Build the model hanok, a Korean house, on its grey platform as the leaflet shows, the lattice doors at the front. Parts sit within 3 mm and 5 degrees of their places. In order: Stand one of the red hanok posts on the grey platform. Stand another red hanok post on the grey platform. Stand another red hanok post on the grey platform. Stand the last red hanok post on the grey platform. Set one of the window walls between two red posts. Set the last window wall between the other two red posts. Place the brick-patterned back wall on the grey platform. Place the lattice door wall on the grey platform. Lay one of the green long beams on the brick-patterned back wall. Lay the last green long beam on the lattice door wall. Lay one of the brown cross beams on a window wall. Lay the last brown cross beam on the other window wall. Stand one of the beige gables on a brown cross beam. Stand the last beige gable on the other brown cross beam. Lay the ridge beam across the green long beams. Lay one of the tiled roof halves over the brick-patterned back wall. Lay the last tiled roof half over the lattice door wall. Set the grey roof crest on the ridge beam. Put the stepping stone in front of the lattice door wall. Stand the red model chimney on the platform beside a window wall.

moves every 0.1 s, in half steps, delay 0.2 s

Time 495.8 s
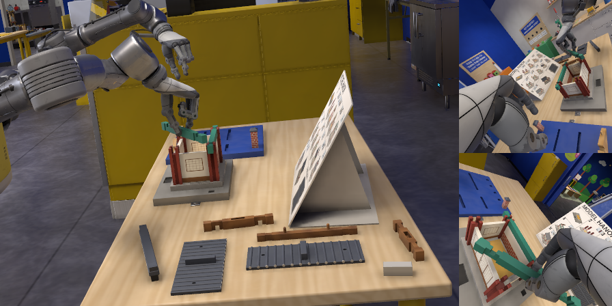C516 R462594644500600500589500546001t516537634i518560635m507549568r489547560e415541545 L455575753517596478442528577022t514476634i517422635m507453580r489457571e349550794

R481496553498540499500t504529488
R480496555498540499500t504529488
R481502553501538498500t504529488
R483514550501534498500t504529488e511492587
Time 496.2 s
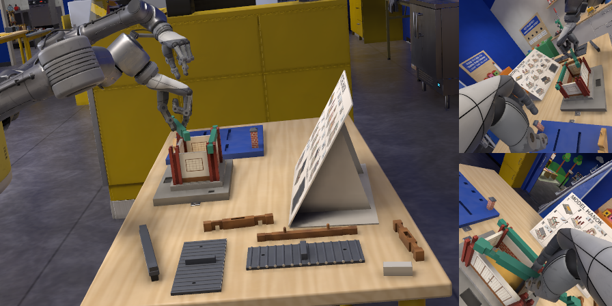C516 R458594656501600500598499519001t516537634i518560635m507549568r489547560e420538561 L455575753517596478442528577022t514476634i517422635m507453580r489457571e349550794

R488524536500526500500t504529488
R492530516t504529488
R495526502t504529488
R497512496t504529488
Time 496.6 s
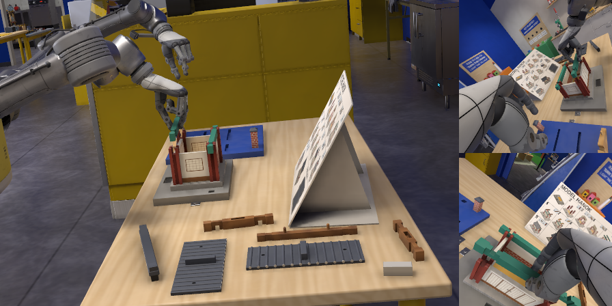C516 R455597666501600500600499494001t516537634i518560635m507549568r489547560e423536578 L455575753517596478442528577022t514476634i517422635m507453580r489457571e349550794

Rt504529488
R498498499t504529488
Rt504529488
R499502497500502500500t504529488
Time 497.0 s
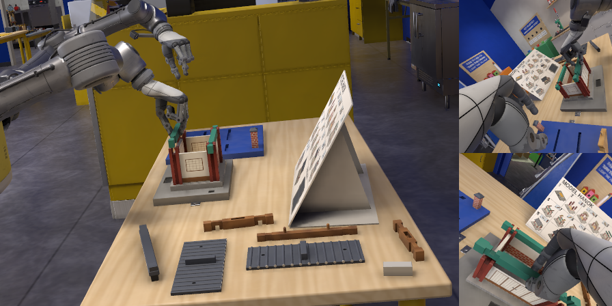C516 R455601667501600500600499493001t516537634i518560635m507549568r489547560e424538579 L455575753517596478442528577022t514476634i517422635m507453580r489457571e349550794

R499506497t504529488
R499510497498502499500t504529488
R499512497t504529488
R498514499t504529488
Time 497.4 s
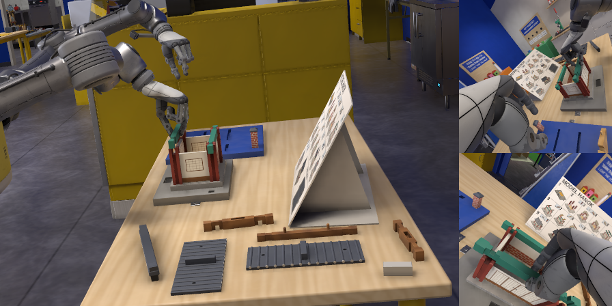C516 R455601667501600500600499492001t516537634i518560635m507549568r489547560e424539579 L455575753517596478442528577022t514476634i517422635m507453580r489457571e349550794

R498516499t504529488
R496516498t504529488
R497514496t504529488
R499508497t504529488
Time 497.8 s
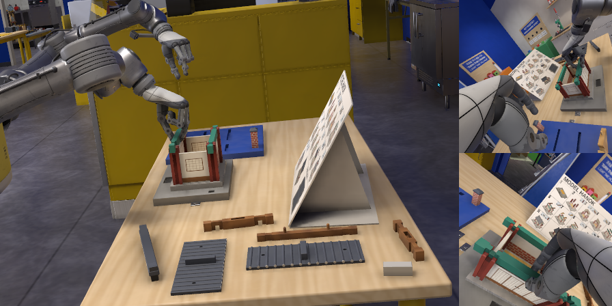C516 R455605667501600499600499491001t516537634i518560635m507549568r489547560e425540580 L455575753517596477442528577022t514476634i517422635m507453580r489457571e349550794

Rt504529488
R498502499t504529488
Rt504529488
Rt504529488
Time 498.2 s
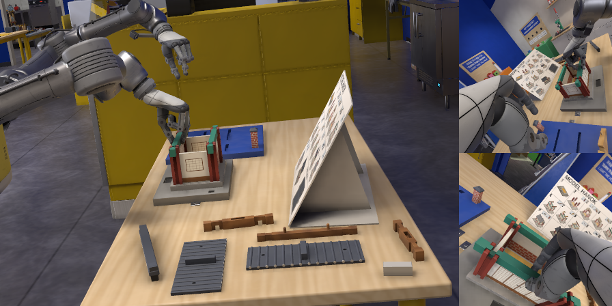C516 R455607667501600499600499491001t516537634i518560635m507549568r489547560e425542580 L455575753517596478442528577022t514476634i517422635m507453580r489457571e349550794

Rt502515495i502485494
Rt500501500i500499500
Rt500499500i500501500
hold
R497500496t500500499i500500499
R497496496t500500499i500501500
Rt499496500i499505500m500500501
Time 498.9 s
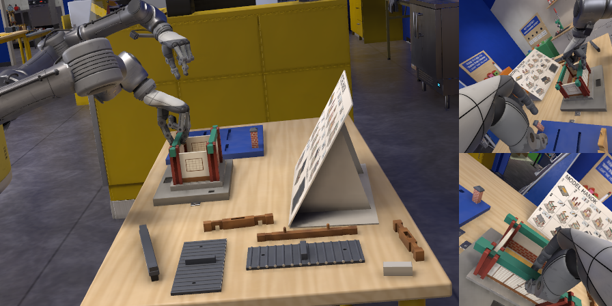C516 R455607667501600499600499491005t516535634i518562636m507549568r489547560e425542580 L455576753517596477442528577022t514476634i517422635m507453580r489457571e349550794

R498494499t499492500i499511500m500500502r500498505
Rt498490501i499513500m500499507r500497507
R498494499t498490500i499512500m500499505r500497507
R497484496t499494500m500499507r500499506
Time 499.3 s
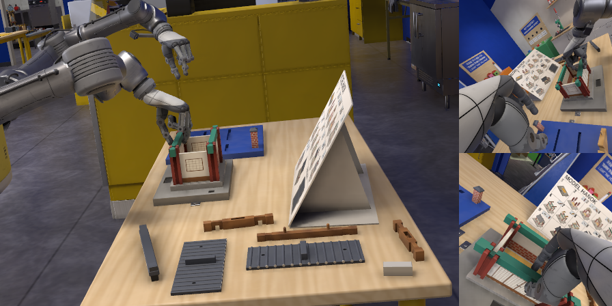C516 R455607667501600499600499491014t515529634i517570635m507548569r489545563e425542580 L455575753517596477442528577022t514476634i517422635m507453580r489457571e349550794

R497466496m500500506r500500504
R503454486500494500500
R513452466500480500500
R521464448500468500500m500500501r500500501e486488423
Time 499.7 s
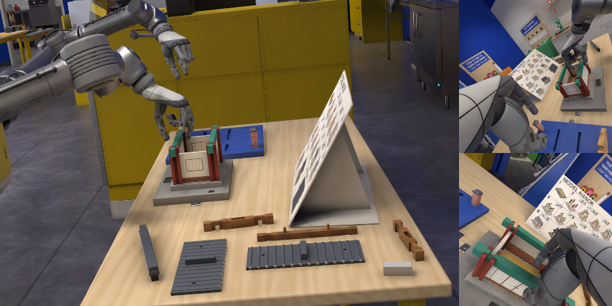C516 R455602666501600499600499492025t514522634i516579635m507547578r489544570e424540580 L455575753517596477442528577022t514476634i517422635m507453580r489457571e349550794

R526480437502464501500m500500501
R528488433502462501500
R528494433500462500500
R527494435500462500500
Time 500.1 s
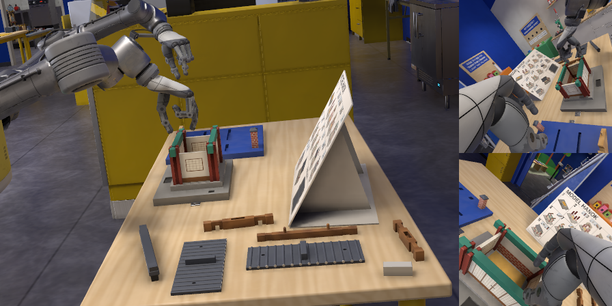C516 R460596656501600499599499515026t514521634i516580635m507547580r489544571e421537565 L455575753517596477442528577022t514476634i517422635m507453580r489457571e349550794

R525496434502462501500
R526498433502462501500
R528500433500462500500e472510438
R528506433500462500500
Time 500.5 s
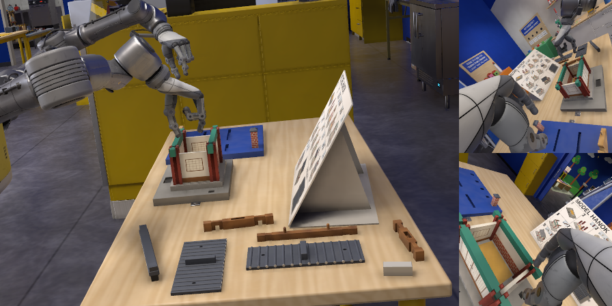C516 R466595642501600500591499542026t514521634i516580635m507547580r489544571e416541547 L455575753517596477442528577022t514476634i517422635m507453580r489457571e349550794

R528516433502462501500
R527526435502462501500
R528530433500462500500
R528532433500462500500
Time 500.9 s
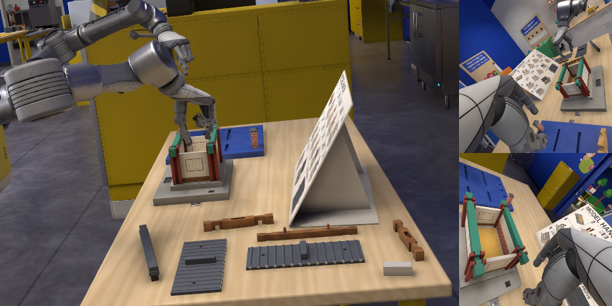C516 R473598628501600500575499566026t514521634i516580635m507547580r489544571e410544534 L455575753517596477442528577022t514476634i517422635m507453580r489457571e349550794

R527532435500462500500
R527532435500460500500
R528532433500460500500
R528532433500462500500
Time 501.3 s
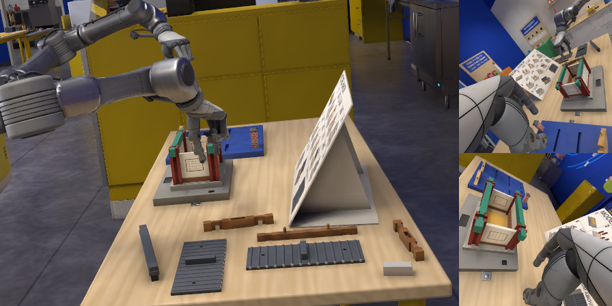C516 R479605614501600500553499585026t514521634i516580635m507547580r489544571e407550527 L455575753517596477442528577022t514476634i517422635m507453580r489457571e349550794

R527532435498462499500
R527532435498460499500e518536516
R527532435499460502500e525534526
R527534435499462502500e526536532
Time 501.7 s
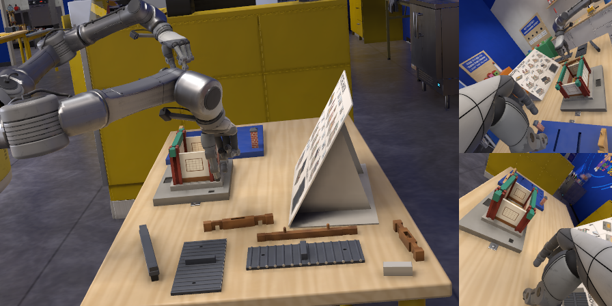C516 R485612600501600501527499596026t514521634i516580635m507547580r489544571e408558526 L455575753517596478442528577022t514476634i517422635m507453580r489457571e349550794

R525540439498464499500e529538535
R519544451498472499500e525534534
R510540472498484499500
R502528488498494499500
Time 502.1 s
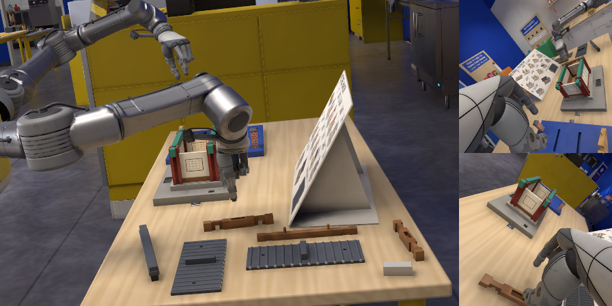C516 R491620587500600501500499600026t514521634i516580635m507547580r489544571e412566531 L455575753517596478442528577022t514476634i517422635m507453580r489457571e349550794

R497512496
R498502499
hold
hold
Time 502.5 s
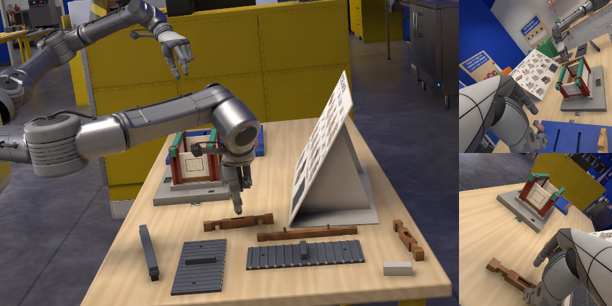C516 R492626585500600501495499600026t514521634i516580635m507547580r489544571e414570533 L455575753517596478442528577022t514476634i517422635m507453580r489457571e349550794

R497506496t500503500i500497500
R497516496t501504500i500495500
R497530496i500495500
R499540497t501503500i500495500
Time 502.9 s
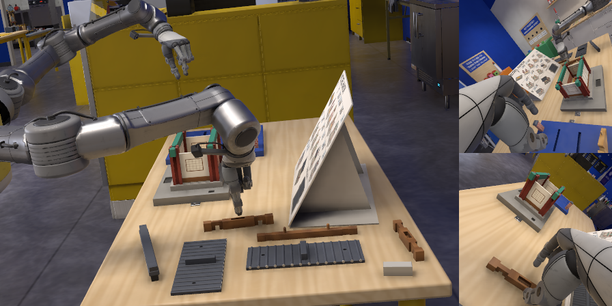C516 R492627585500600501495499600024t514523634i516578635m507547580r489544571e414570533 L455575753517596477442528577022t514476634i517422635m507453580r489457571e349550794

R498536499t501503500i500495500
R498524499i500495500
R498508499t500503501i500495500
Rt500503501i500495500
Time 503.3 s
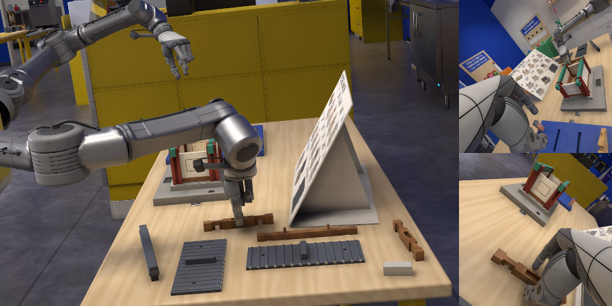C516 R492634585500600501495499600017t515527634i517572636m507547580r489544571e414574533 L455575753517596478442528577022t514476634i517422635m507453580r489457571e349550794

R496498498t500504500i500495500
Rt501506500i500494500
Rt501506500i501494500
Rt501505500i501494500
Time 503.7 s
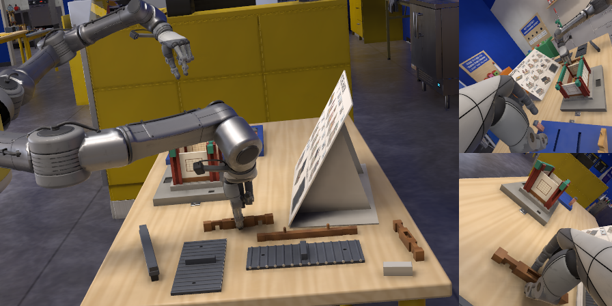C516 R492635585500600501495499600010t515530634i517566636m507547580r489544571e414575533 L455575753517596478442528577022t514476634i517422635m507453580r489457571e349550794

Rt500501499i500498499
R498496499t501512496i502487495m500500499r500500498
R498486499t502524492i504477490m500500496r500500497
R498470499t504532487i506471486r500500497
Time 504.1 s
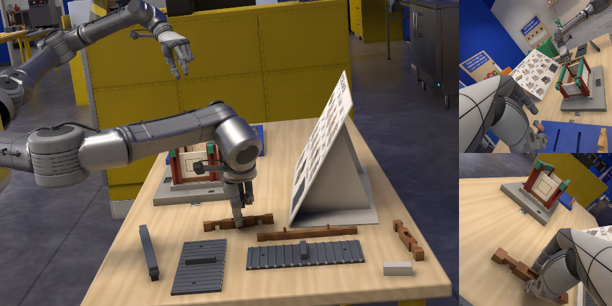C516 R492635585500600501495499600005t516533634i517563636m507547580r489544571e414575533 L455575753517596478442528577022t514476634i517422635m507453580r489457571e349550794

R498462499t503531487m500500497r500500497e504480505
R498464499t504531487i506471486m500500497r500500497e505478507
R498478499t503530488m500500497r500500497
Rt503530488m500500497r500500497
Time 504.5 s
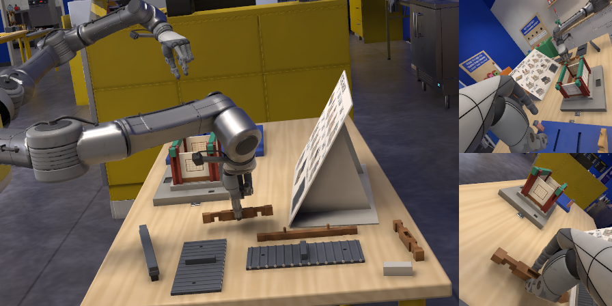C516 R492629585501600501495500600002t516536634i517561635m507548576r489544567e414572533 L455575753517596478442528577022t514476634i517422635m507453580r489457571e349550794

Rt503530487m500500497r500501497
R496500498t503530487m500500497r500501497
R496498500t503530487m500500497r500501497
R495486506t503530487m500500497r500501498
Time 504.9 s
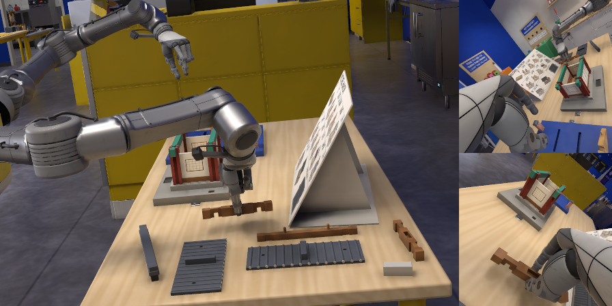C516 R492628585500600501495499600003t516536634i517561635m507548572r489544563e414570533 L455575753517596478442528577022t514476634i517422635m507453580r489457571e349550794

R493472517500502500500t503529488i506470485m500500497r500501498
R488460541t503529488m500501498r500502499
R482452565500502500500t503529488
R478446581502502501500t503530488
